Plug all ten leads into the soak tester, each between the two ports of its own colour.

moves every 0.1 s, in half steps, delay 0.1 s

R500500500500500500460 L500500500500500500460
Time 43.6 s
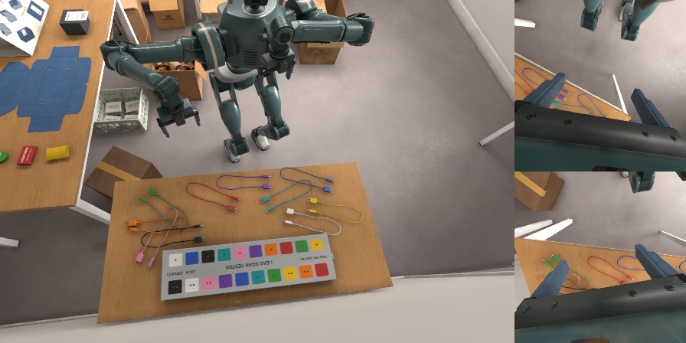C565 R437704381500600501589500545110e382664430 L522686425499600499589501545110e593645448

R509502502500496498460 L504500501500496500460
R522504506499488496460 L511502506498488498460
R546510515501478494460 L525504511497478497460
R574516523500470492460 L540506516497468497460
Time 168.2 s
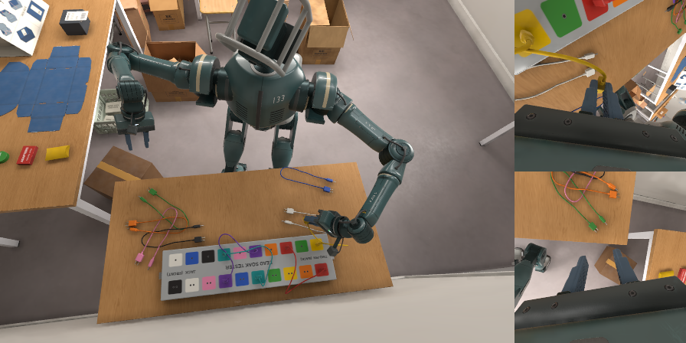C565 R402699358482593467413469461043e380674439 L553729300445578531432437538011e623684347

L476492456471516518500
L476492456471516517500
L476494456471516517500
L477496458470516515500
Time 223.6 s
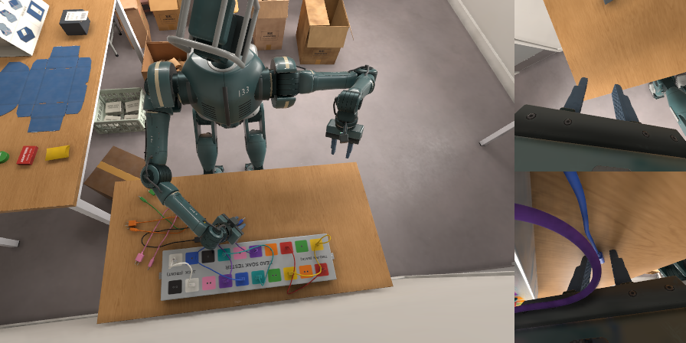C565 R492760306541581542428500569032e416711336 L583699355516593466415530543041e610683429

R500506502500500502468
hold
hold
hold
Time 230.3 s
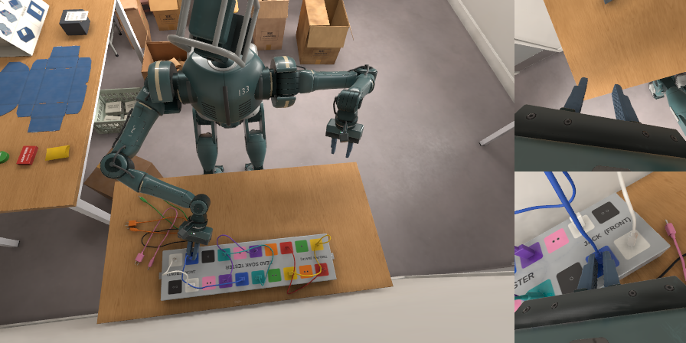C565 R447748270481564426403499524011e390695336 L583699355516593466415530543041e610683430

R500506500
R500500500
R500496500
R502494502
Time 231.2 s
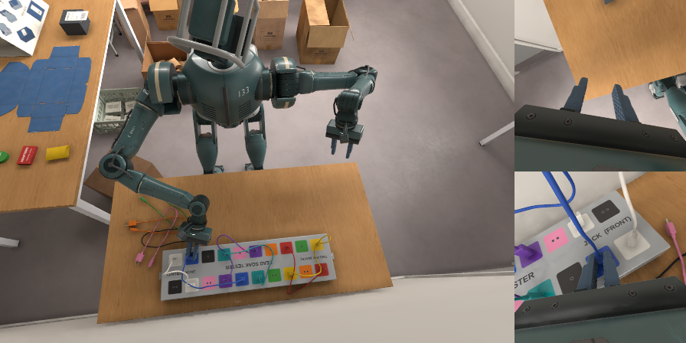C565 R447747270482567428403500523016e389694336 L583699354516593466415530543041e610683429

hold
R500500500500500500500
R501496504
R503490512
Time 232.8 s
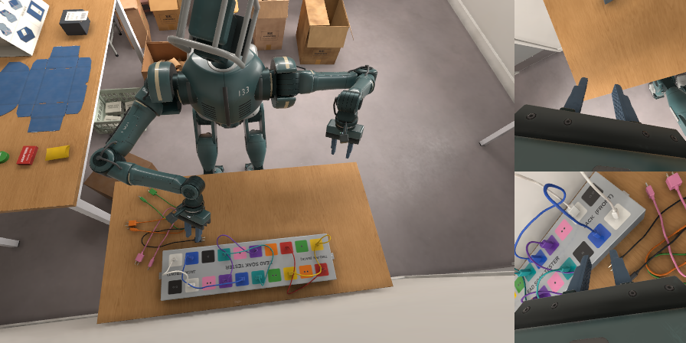C565 R450733286492582444412521543032e384691338 L583699355516593466415530543041e610683429

R492484530519522475500
R490490531520522477500
R488496531520522477500
R486506532522522479500
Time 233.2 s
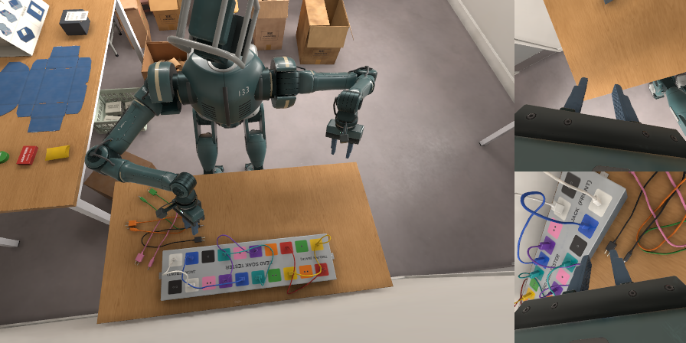C565 R449730293499590457426528561032e380690341 L583699355516593466415530543041e610683429

R488514529522522479500
R489522525521524481500
R492528520523524483500
R495532513523524483500
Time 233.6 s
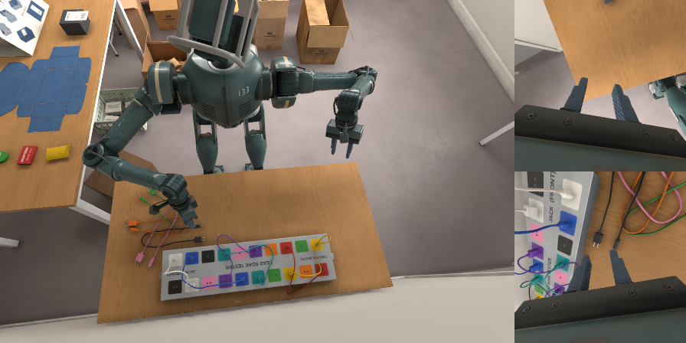C565 R446732299506595470441528576032e375693344 L583699355516593466415530543041e610683429

R496536509523524483500
R497536507523524485500
R499536504524524487500
R500534502526524486500
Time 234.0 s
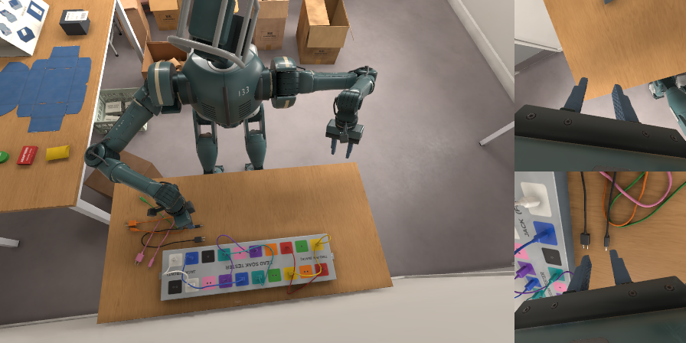C565 R445740301514598486459519589032e374697346 L583699355516593466415530543041e610683429

R500530500526524488500
R500524500523522491500e504506499
R500516502517518492500
R498506500511510496500
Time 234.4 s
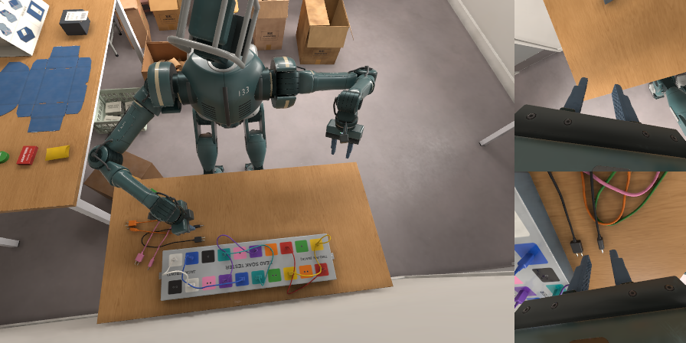C565 R445746301521598501477504597032e375700347 L583699355516593466415530543041e610683429

R498502500
hold
hold
R504508499500500492500
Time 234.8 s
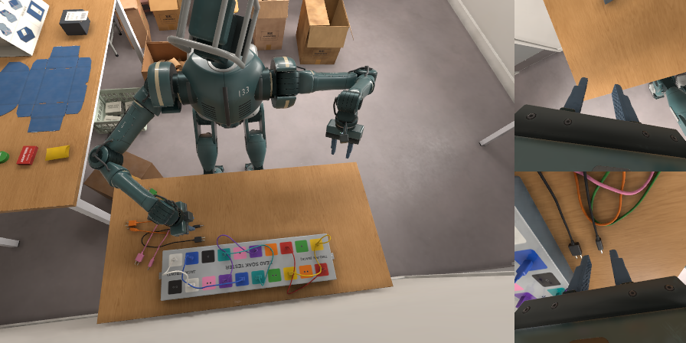C565 R445747301524597505481500598032e375700347 L583699355516593466415530543041e610683429

R506518501503500485500
R506530501505500476500
R509536502506500470500
R507540503505500468500
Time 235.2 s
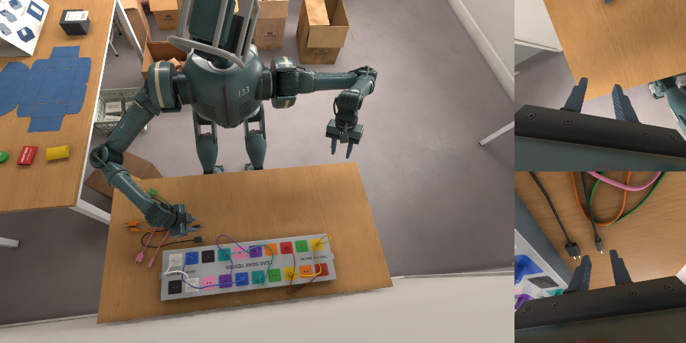C565 R447752301537593507481499598032e373703349 L583699355516593466415530543041e610683429

R504538501505500468500
R504532499504500472500
R502526500504500481500
R500516500502500489500
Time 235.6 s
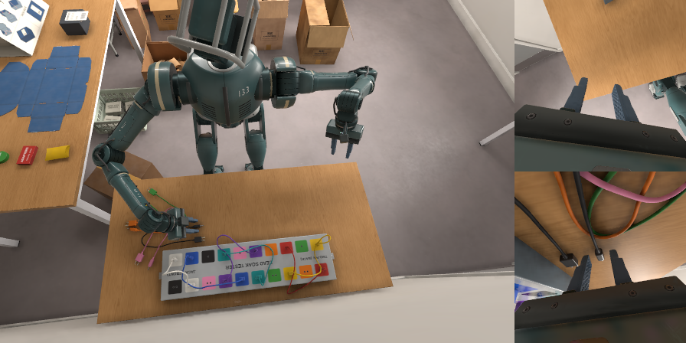C565 R448759302556582511481500598032e371710354 L583699355516593466415530543041e610683429

R500510500
R500508502
hold
R500508502500500502468
hold
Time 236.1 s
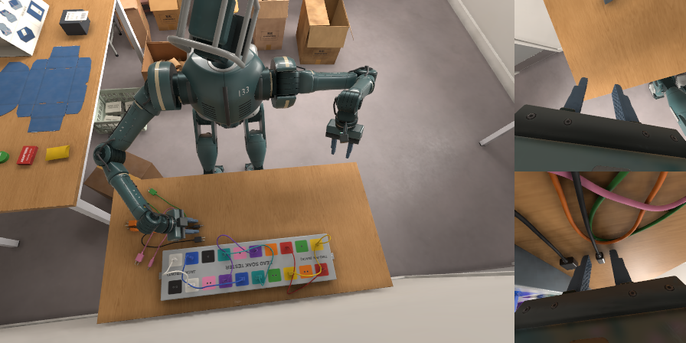C565 R448760301558580511481500598032e371711355 L583699355516593466415530543041e610683429

hold
hold
hold
hold
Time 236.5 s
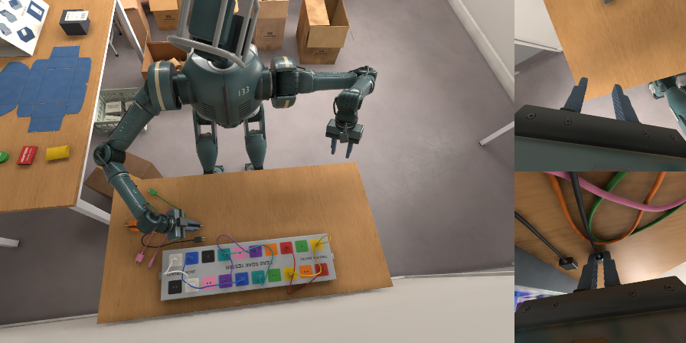C565 R447760302558580511481500598011e371711355 L583699355516593466415530543041e610683429

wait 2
R502494500
R502478500498500502500
R500448500493500506500
R498426500486498509500
R498416498478494513500
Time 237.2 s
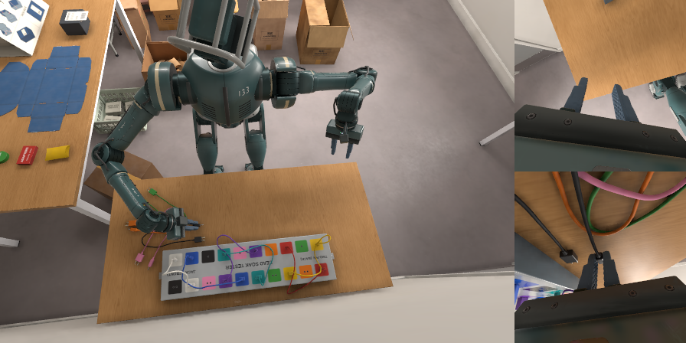C565 R448755302557582509481502598011e370709355 L583699354516593466415530543041e610683429

R498418500473492516500
R500418500469492519500
R500418500470492521500
R498418498470492521500
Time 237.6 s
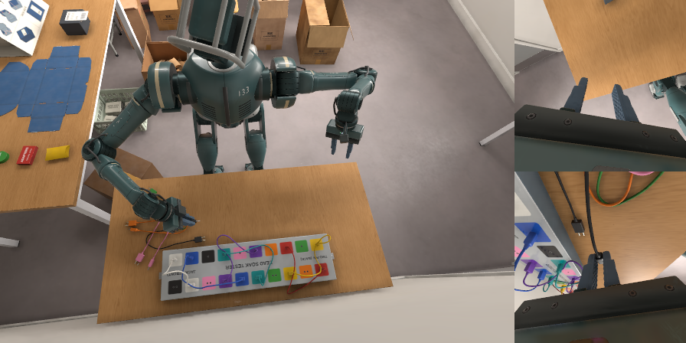C565 R447737302547588495475518595011e367700354 L583699355516593466415530543041e610683429

R498418498470492521500
R498418500472492522500
R500418500472490522500
R500418498472490522500
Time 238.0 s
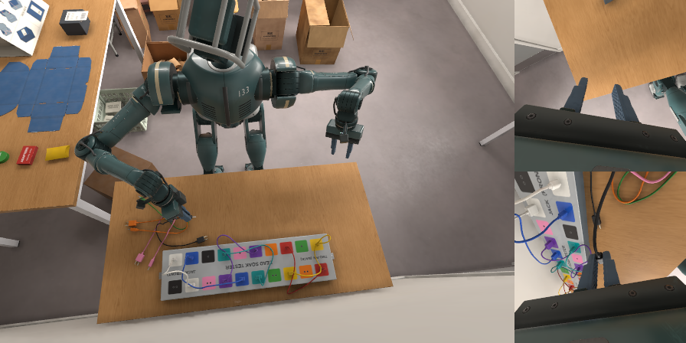C565 R447721301535591479467533588011e367692350 L583699355516593466415530543041e610683429

R498418500473492524500
R498418500473492524500
R498418500474492524500
R496418501475492526500
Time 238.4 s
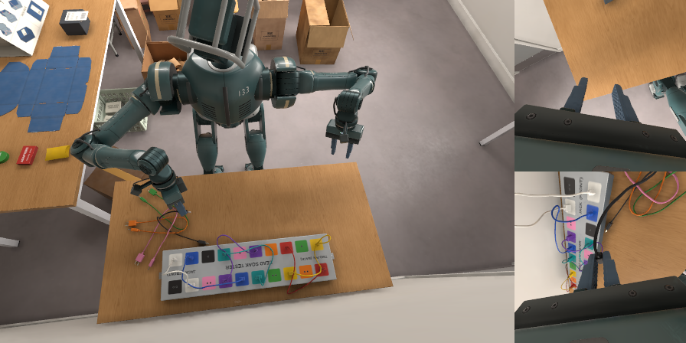C565 R446701301519589459452544576011e371683345 L583699355516593466415530543041e610683429

R497420503475492526500e518432490
R497420503475492526500e510420500
R493418504475492528500e510412508
R491418506475494528500e509414514
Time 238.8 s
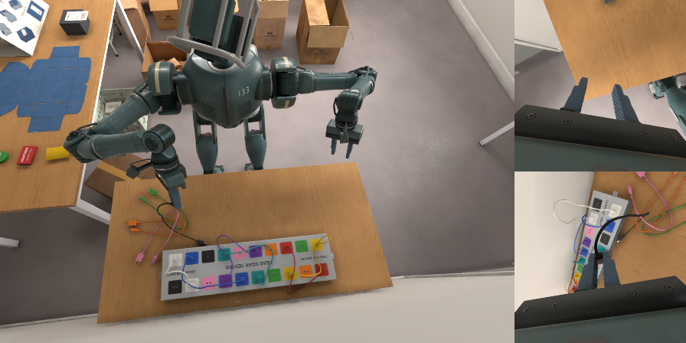C565 R446683302505582443439547564011e375669343 L583699355516593466415530543041e610683429

R491418506475494528500e509414523
R489420506478494529500e508416529
R488418509478494529500e508420535
R486418509478496529500e506424540
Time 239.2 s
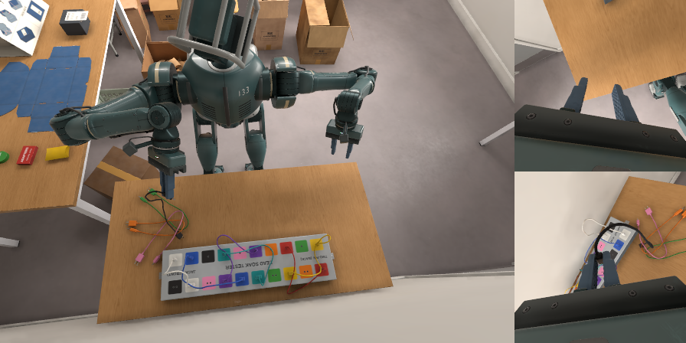C565 R443666303491570429426543552011e377650348 L583700355516593466415530543041e610683429

R486420511478496529500e506428546
R484420512478496531500e505432550
R482420512478498531500e504436554
R481422514478498531500e504442558
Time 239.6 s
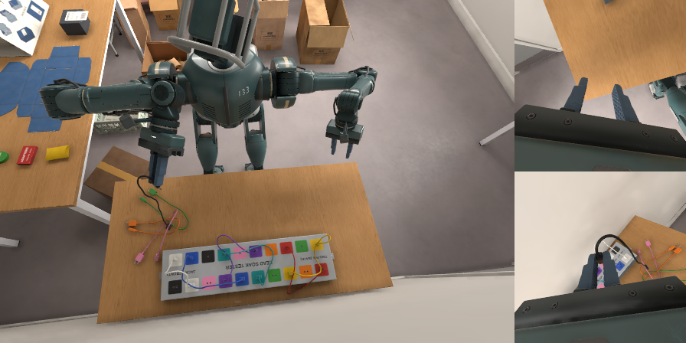C565 R440648305480554418416533543011e378634357 L583699355516593466415530543041e610683429

R481422514478498531500e503456551
R479422515480500531500e500470539
R477426515480502531500e499478531
R479434515480502531500
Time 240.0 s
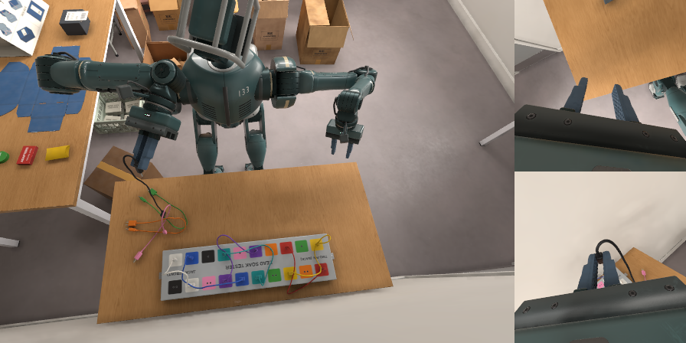C565 R436631308470535411409518538011e379624368 L583699355516593466415530543041e610683429

R483444514480502531500
R488462509485502526500
R493478504490502519500
R498490500494500510500
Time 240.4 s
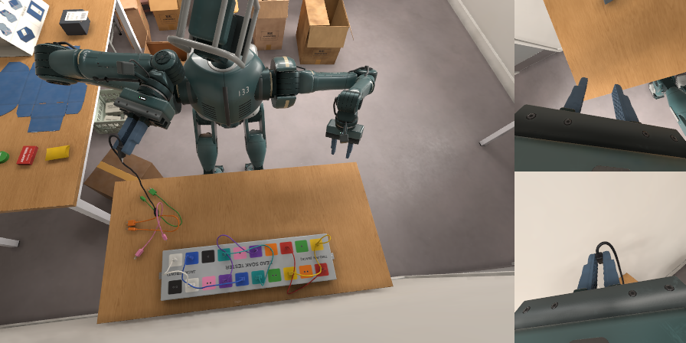C565 R432619310464515408407503537011e378621373 L583699355516593466415530543041e610683429

R500496500497500503500
hold
hold
hold
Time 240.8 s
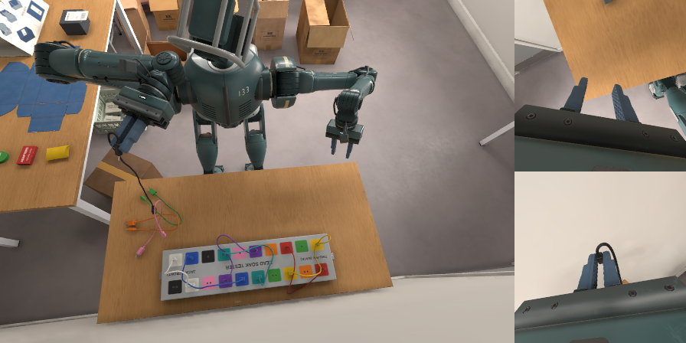C565 R431617310463510408407500537011e378621373 L583699355516593466415530543041e610683429

hold
hold
hold
hold
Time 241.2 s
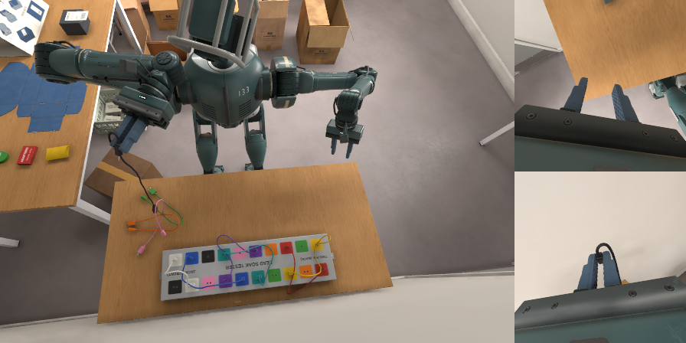C565 R431617310463510408407500537011e378621373 L583699355516593466415530543041e610683429

hold
hold
hold
hold
